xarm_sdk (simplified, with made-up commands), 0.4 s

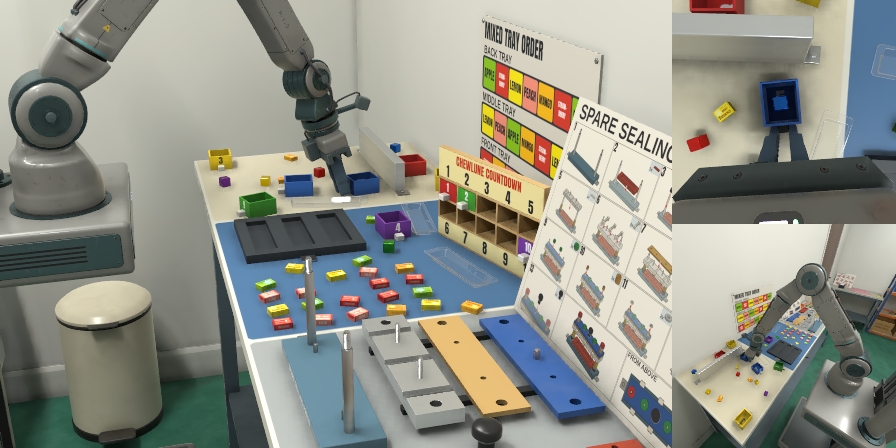R 566 112 14, 28 4 -96, 13 -99 0, 13. Base. Camera 205 -1472 558, 20 91 -36, 97 -22 -3
arm.set_servo_cartesian([566.4, 112.2, 14.5, 180.0, -16.2, 7.3])
arm.set_gripper_position(103)
base.move(0.0, 0.0, 0.0)

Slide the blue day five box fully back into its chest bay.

arm.set_servo_cartesian([566.4, 112.4, 14.4, 180.0, -16.2, 7.3])
arm.set_gripper_position(50)
